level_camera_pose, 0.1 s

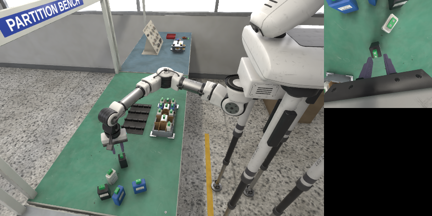R -234 724 541, 0 100 0, -96 0 -29, 31. Base. Camera 852, -2 64 76, 100 2 0
R442681385500600500404500471031 B500500500

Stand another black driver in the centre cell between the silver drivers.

R442682385499600500404499471031
